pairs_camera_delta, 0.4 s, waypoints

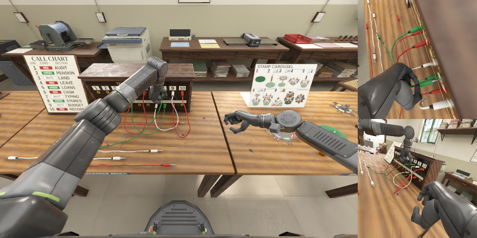R 239 41 586, -53 57 64, -54 -80 27, 7, tips 17 31 107, 18 63 108, 7 43 74, -10 40 66, -21 39 59. L -92 -115 706, 47 36 81, 84 -48 -27, 0, tips 16 -36 106, 19 -53 108, 7 -45 62, -10 -43 56, -22 -42 51. Base. Head 0 46. Camera 611, 0 -68 -73

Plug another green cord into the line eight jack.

R: rotation rx=+0.0 ry=-0.1 rz=+0.2 grip=+1 thumb thumb_x=+0 thumb_y=+0 thumb_z=+0 index index_x=+0 index_y=+0 index_z=+0 middle middle_x=-1 middle_y=+0 middle_z=-1 ring ring_x=+0 ring_y=+0 ring_z=+0 little little_x=+0 little_y=+0 little_z=+0 | L: position x=+2 y=-15 z=+11 rotation rx=+0.3 ry=-0.3 rz=-0.5 grip=+1 thumb thumb_x=+3 thumb_y=-12 thumb_z=-6 index index_x=+2 index_y=+10 index_z=-6 middle middle_x=+0 middle_y=+1 middle_z=+1 ring ring_x=+0 ring_y=+0 ring_z=+0 little little_x=+0 little_y=+0 little_z=+0 | base forward=+0 left=-1 turn_left=+0.0 | head pan=+0.6 tilt=-0.3
